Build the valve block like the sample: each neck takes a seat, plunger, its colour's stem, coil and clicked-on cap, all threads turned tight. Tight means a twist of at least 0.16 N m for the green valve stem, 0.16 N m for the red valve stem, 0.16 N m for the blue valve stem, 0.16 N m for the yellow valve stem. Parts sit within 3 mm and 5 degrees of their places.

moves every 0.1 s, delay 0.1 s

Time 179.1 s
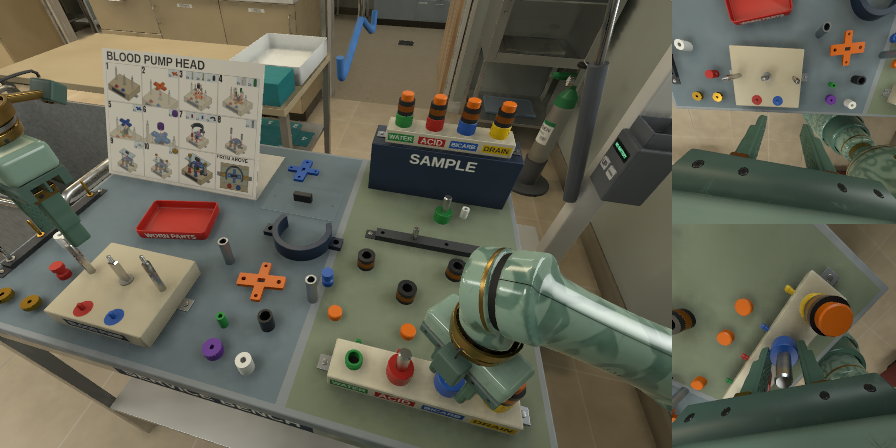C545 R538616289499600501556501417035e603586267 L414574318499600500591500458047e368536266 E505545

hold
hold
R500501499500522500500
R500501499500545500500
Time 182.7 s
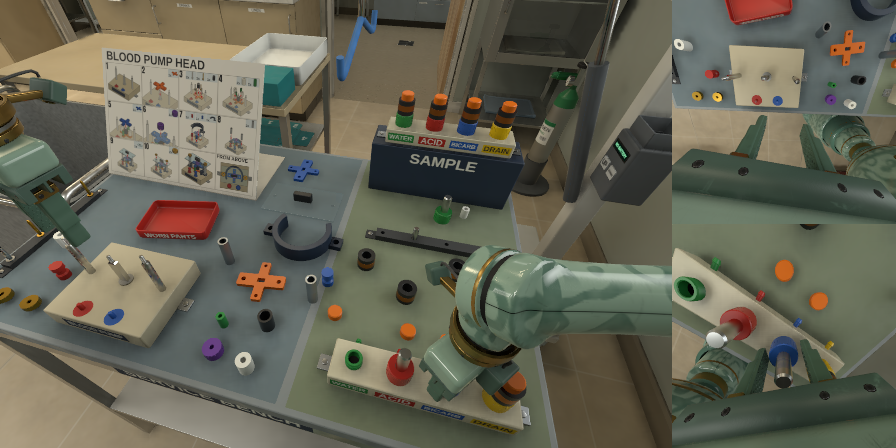C545 R538617289500600501577500564045e610561278 L414574318499600500591500458047e368536266 E505545

R500500499500449500500e500510495
R500500499500448499500
R500500500500448499500
R500500500500448499500
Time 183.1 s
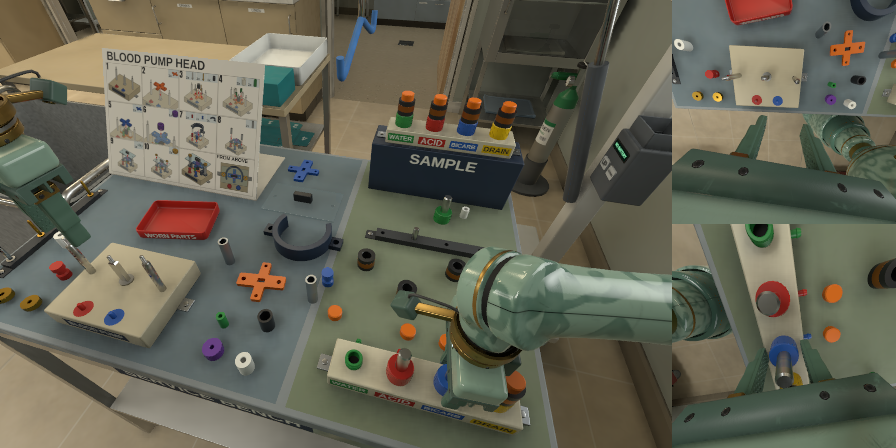C545 R538617288499600501510499599045e610565276 L414574318499600500591500458047e368536266 E505545

R500500500500448499500e499510497
R500499499500448500500
R500500499500448500500
R500500500501448500500
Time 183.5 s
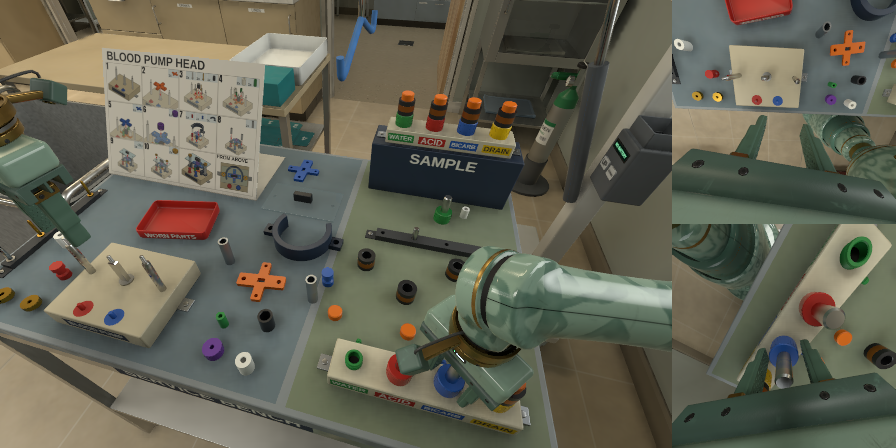C545 R538617289499600501438499578045e609568275 L414574318499600500591500458047e368536266 E505545

R500500500501449499500e497511496
R500499499500449499500
R500499499500448500500
R500500500500448500500e497511495
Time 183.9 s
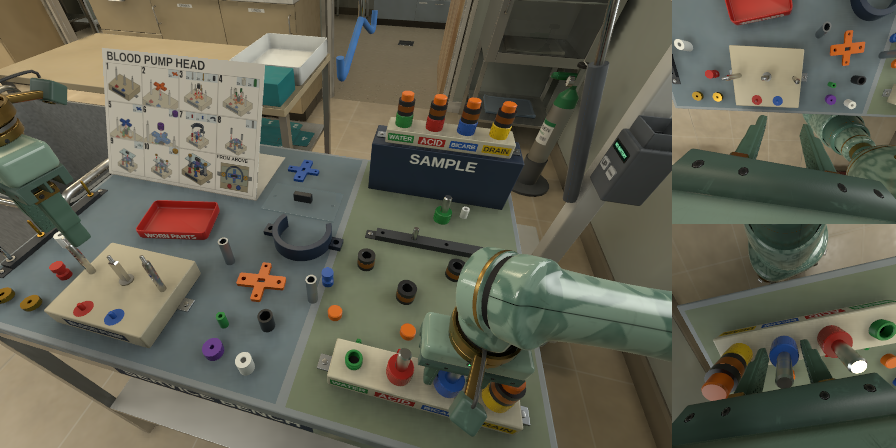C545 R538617289500600501401500513045e608572274 L414574318499600500591500458047e368536266 E505545

R500500500500448499500
R500500500501448499500
R500500499500448500500e497512495
R500500499500448500500
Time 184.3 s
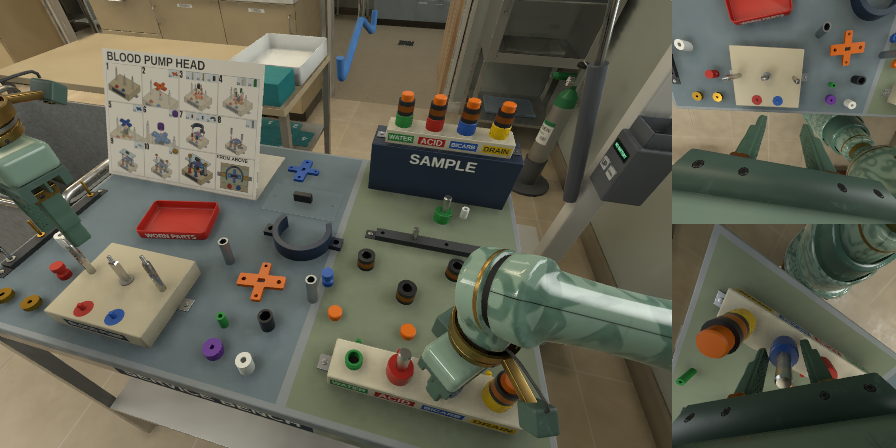C545 R538617289500600501420500440045e607576272 L414574318499600500591500458047e368536266 E505545

R500500500500449500500
R500499500500449499500e494512494
R500499499500448499500
R500500499500451500500
